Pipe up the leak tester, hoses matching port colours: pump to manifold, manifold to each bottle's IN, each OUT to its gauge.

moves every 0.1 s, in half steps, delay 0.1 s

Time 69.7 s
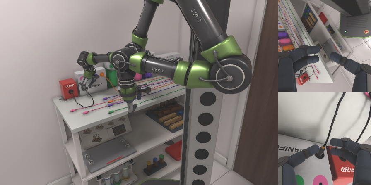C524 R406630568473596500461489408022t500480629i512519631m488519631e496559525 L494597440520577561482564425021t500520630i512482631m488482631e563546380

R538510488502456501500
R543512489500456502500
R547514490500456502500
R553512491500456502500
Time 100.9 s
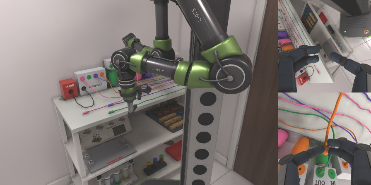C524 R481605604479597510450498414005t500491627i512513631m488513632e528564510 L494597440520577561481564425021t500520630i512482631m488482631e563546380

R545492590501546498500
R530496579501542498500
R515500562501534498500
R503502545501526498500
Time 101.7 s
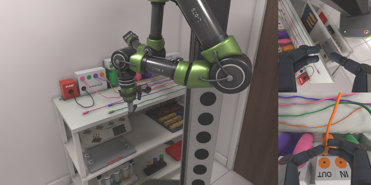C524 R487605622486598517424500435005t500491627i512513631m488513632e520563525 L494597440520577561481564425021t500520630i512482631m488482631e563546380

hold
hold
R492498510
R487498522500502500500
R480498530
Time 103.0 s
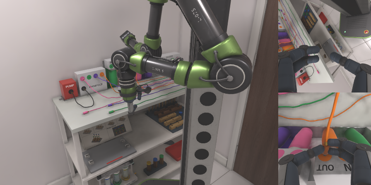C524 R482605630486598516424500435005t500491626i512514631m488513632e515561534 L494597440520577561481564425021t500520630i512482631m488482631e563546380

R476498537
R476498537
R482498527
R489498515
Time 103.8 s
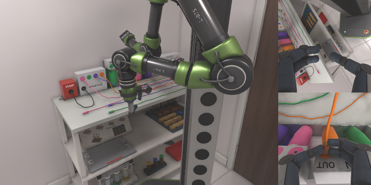C524 R481605632486598517424500435005t500491626i512513631m488513632e515561535 L494597440520577561481564425021t500520630i512482631m488482631e563546381

R501498496
hold
hold
hold
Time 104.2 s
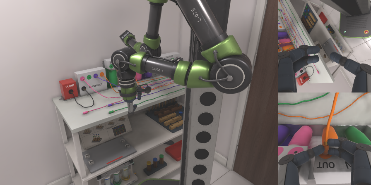C524 R481605632486598517424500435005t500491626i512513631m488513632e515561535 L494597440520577561481564425021t500520630i512482631m488482631e563546381

Rt500512492
Rt500507496i500492495m500490494
Rt500497500i500499498m500499497
Rt500490503i500505500m500505499
Rt500489503i500506500m500506499
Rt500490503i500506500m500507500
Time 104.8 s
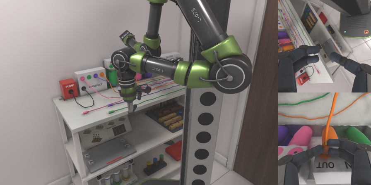C524 R481605631486598517424500435012t500486628i512515630m488515630e515561534 L494597440520577561481564425021t500520630i512482631m488482631e563546380

Rt500496501i500503500m500503500
hold
R501496498t500501500i500499500
R501484489500498500500
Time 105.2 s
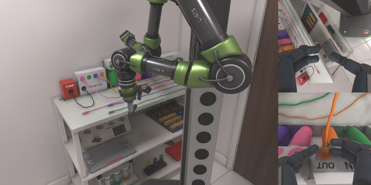C524 R481605631486598517424500435022t500480630i512519630m488519630e515561534 L494597440520577561481564425021t500520630i512482631m488482631e563546380

R500470475500496500500
R493464454500490500500
R483466432500482500500
R467480407502472500500
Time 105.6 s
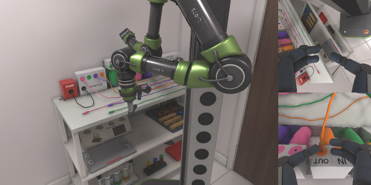C524 R480600625485598516427500431021t500480630i512518630m488519630e516562530 L494597440520577561481564425021t500520630i512482631m488482631e563546380

R452496390502464501500
R442512380500460502500
R438520381500456502500
R436528384499456502500
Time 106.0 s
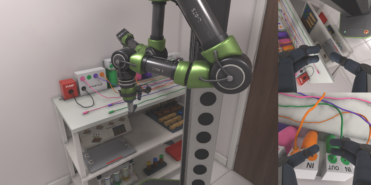C524 R471601605482597513445501416021t500480630i512518630m488519630e523564517 L494597440520577561481564425021t500520630i512482631m488482631e563546380

R435532386499454504500
R433534387497454505500
R431536387497454505500
R431536389497454505500
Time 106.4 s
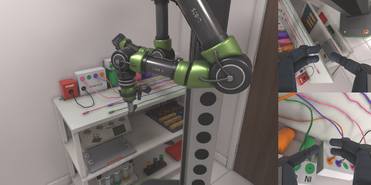C524 R459606585477597507470500405021t500480630i512518630m488519630e532563509 L494597440520577561481564425021t500520630i512482631m488482631e563546380

R430538390497454503500
R430538390497454503500
R428538390499456502500
R430538390497456503500
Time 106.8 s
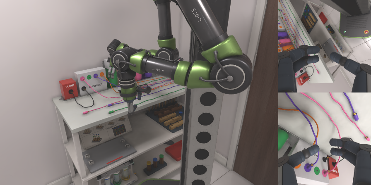C524 R446613565476597499498499400021t500480630i512518630m488519630e537563509 L494597440520577561481564425021t500520630i512482631m488482631e563546380

R428538390497456503500
R428538390497456503500
R428540390497458503500
R428540390497458503500
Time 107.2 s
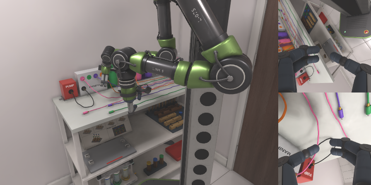C524 R434620545476597492524498403021t500480630i512518630m488519630e535563513 L494597440520577561481564425021t500520630i512482631m488482631e563546380

R428542392497458503500
R428546392499458502500
R431548394499460502500
R437552404499462502500
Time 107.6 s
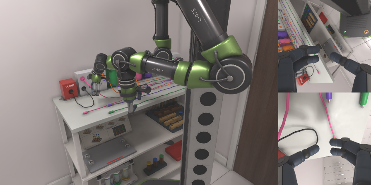C524 R421628526478596486548498412021t500480630i512518630m488519630e528564515 L494597440520577561481564425021t500520630i512482631m488482631e563546380

R445552419497464503500
R461548444496470501500
R477538466498480500500
R492524485498490500500
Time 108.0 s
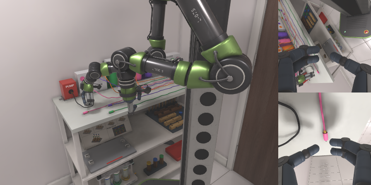C524 R414637514481596480563497423021t500480630i512518630m488519630e520564515 L494597440520577561481564425021t500520630i512482631m488482631e563546380

R499510496
hold
hold
hold
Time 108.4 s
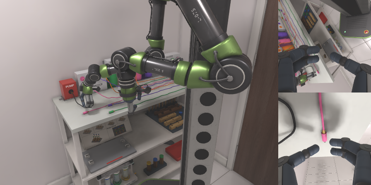C524 R413638513481596480565497424021t500480630i512518630m488519630e519564515 L494597440520577561481564425021t500520630i512482631m488482631e563546380

hold
R502512500
R502526500
R502536500500502500500
R502538500
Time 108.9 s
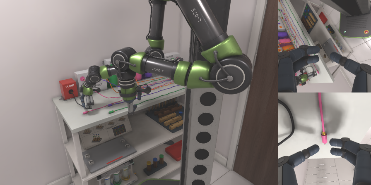C524 R413642513481596480564497424021t500480630i512518630m488519630e518564515 L494597440520577561481564425021t500520630i512482631m488482631e563546380

R504534499
R504530499
R502524500
R502520500
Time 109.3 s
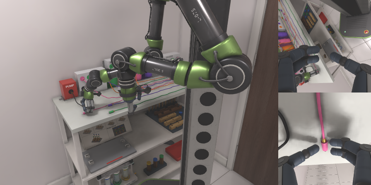C524 R414647513481596480564496423021t500480630i512518630m488519630e517564515 L494597440520577561481564425021t500520630i512482631m488482631e563546380

hold
hold
hold
Rt500504500i500496500m500496500
Rt500505500m500495500
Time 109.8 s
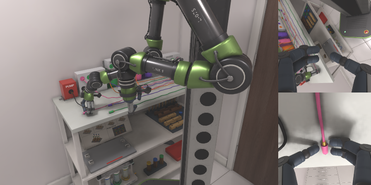C524 R414649513481596480564497423020t500481629i512518630m488519630e516564515 L494597440520577561481564425021t500520630i512482631m488482631e563546380

Ri500496500
Rt500505500i500496501m500495500
Rt500504500i500496501m500495500
Rt500502500i500496501m500495500
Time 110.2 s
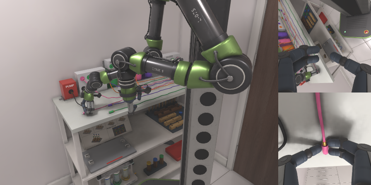C524 R414649513481596480564497423010t500486629i512513630m488513631e516564515 L494597440520577561481564425021t500520630i512482631m488482631e563546380

Rt500502498i500499499m500498499
R500502502t500509494i500495497m500494496
Rt500515489i500491494m500490493
Rt500514491
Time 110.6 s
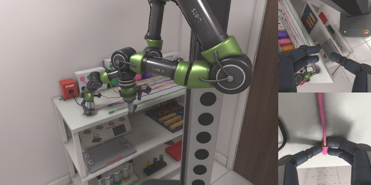C524 R414649513481596480564497423007t500489627i512513629m488512631e516564515 L494597440520577561481564425021t500520630i512482631m488482631e563546380

Ri500489494m500488493
Rt500512492i500488494
Rt500511494i500489495m500489494
Rt500508496i500492496m500491495
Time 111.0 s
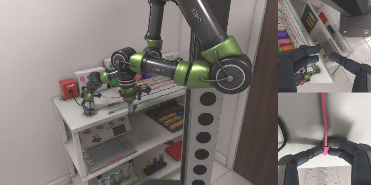C524 R414649513481596480564497423006t500490626i512513630m488513631e516564515 L494597440520577561481564425021t500520630i512482631m488482631e563546380

Ri500491496
Rt500510494i500490495m500489494
R502498501t500512493i500489494m500488493
R503482503500502500500t500513492i500488494
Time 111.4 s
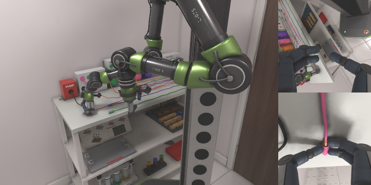C524 R414649513481596480564497423006t500490626i512513630m488513631e516564515 L494597440520577561481564425021t500520630i512482631m488482631e563546380

R502462510500504500500t500511493i500489494
R504434524500510502500t500508496i500491496m500491495
R510416541500516502500
R519406561502524500500
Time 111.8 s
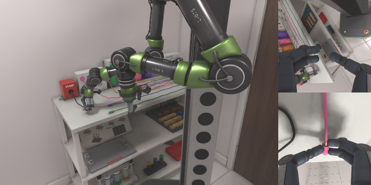C524 R414639517479596481560497420006t500490627i512513630m488513631e520564515 L494597440520577561481564425021t500520630i512482631m488482631e563546380

R527406576502530500500t500509495i500490495m500490494
R538412587502536500500t500511493i500489494m500488493
R548420593502538500500t500512492i500488493m500487492
R557430597501538498500t500513492i500487493
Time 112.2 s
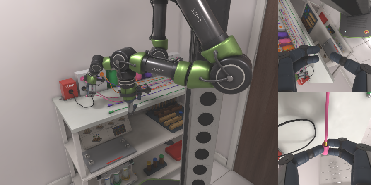C524 R420623531476596486543498410005t500490626i512513630m488513631e527564515 L494597440520577561481564425021t500520630i512482631m488482631e563546380

R563438598503538497500
R570446598503538497500
R575452597501538498500
R580460598501538498500
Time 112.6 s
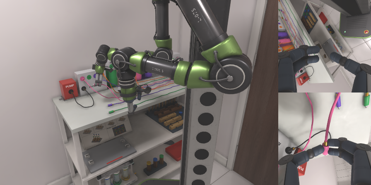C524 R432613549475596493521498402005t500491626i512513630m488513631e532564513 L494597440520577561481564425021t500520630i512482631m488482631e563546380

R584466597501536498500
R587472594501536498500
R591476593501534498500
R593480592501534498500
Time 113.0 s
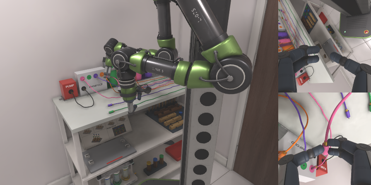C524 R447608566475597498499498400005t500491626i512513630m488513631e536563509 L494597440520577561481564425021t500520630i512482631m488482631e563546380

R593482592501534498500
R594486590500532498500
R596490590500532498500
R596492590501530498500
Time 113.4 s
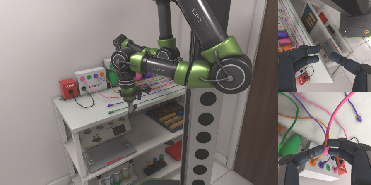C524 R463605582475597502479497402005t500491626i512513630m488513631e535563505 L494597440520577561481564425021t500520630i512482631m488482631e563546380

R596492590501530498500
R597494592501530498500
R597496592501530498500
R595496592501530498500
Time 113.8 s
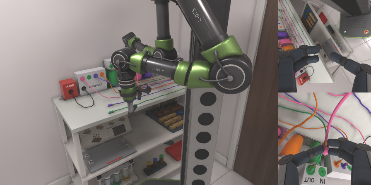C524 R481604598477597507461497408005t500491626i512513630m488513631e530563505 L494597440520577561481564425021t500520630i512482631m488482631e563546380

R593496592501530496500
R591498595501530496500
R590500597501530496500
R588502600501530498500
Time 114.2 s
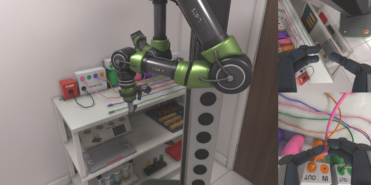C524 R497603615480597511445498417005t500491626i512513630m488513631e525564514 L494597440520577561481564425021t500520630i512482631m488482631e563546380

R583502601501532498500
R570502598501532498500
R551504590501530498500
R529506569501524498500
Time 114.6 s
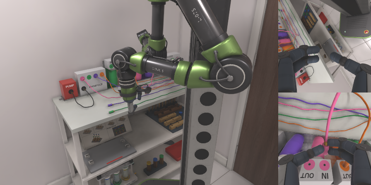C524 R510604633483597514430499428005t500491626i512513630m488513631e522563528 L494597440520577561481564425021t500520630i512482631m488482631e563546380

R510504549501518498500
R500502525t500511494i500488494m500488493
Rt500508496i500491495m500490494
hold
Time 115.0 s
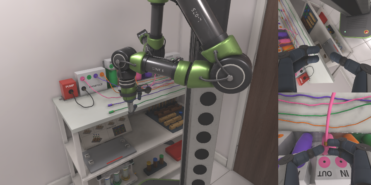C524 R511605639485598516425499434005t500491627i512513631m488513631e521562534 L494597440520577561481564425021t500520630i512482631m488482631e563546380

hold
hold
hold
hold
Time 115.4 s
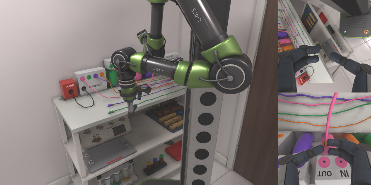C524 R511605639485598516425500434006t500490627i512513631m488513631e521562534 L494597440520577561481564425021t500520630i512482631m488482631e563546380

R494498508
R490498517
R485498524
R483498525500498498500
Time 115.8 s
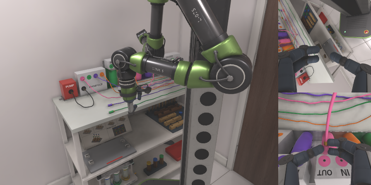C524 R510605642485598516425500434006t500490627i512513631m488513631e520561537 L494597440520577561481564425021t500520630i512482631m488482631e563546380

R484498520
R488498517
R491498513
R491498515
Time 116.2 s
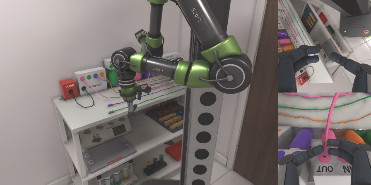C524 R507605645486598516425500434006t500490627i512513631m488513631e519560541 L494597440520577561481564425021t500520630i512482631m488482631e563546380

R488498517
R485498522
R480498528t500510494i500489494m500489493
R476498535t500511493i500488494m500488493
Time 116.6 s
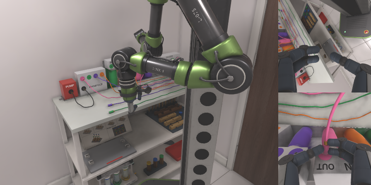C524 R506605647487598515425500434005t500491626i512513631m488513631e518559544 L494597440520577561481564425021t500520630i512482631m488482631e563546380

R478498534t500512492i500487493m500486492
R483498525
R491498513
R499498502
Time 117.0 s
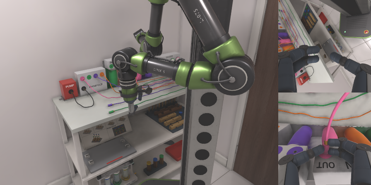C524 R505605648486598516425500434005t500491626i512514631m488513631e518559545 L495597439520577561481564426021t500520630i512482631m488482631e563546380

R503498495
R504498493
R502498493
hold
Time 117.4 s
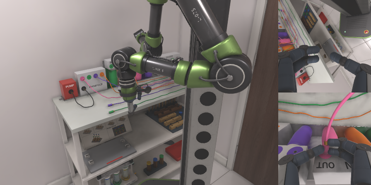C524 R505605648486598516425500433005t500491626i512513631m488513631e518560543 L494597441520577561482564425021t500520630i512482631m488482631e563546381

Rt500511494i500488494m500488493
Rt500508496i500490495m500490494
Rt500510494i500488494m500488493
Rt500512493i500487493m500487492
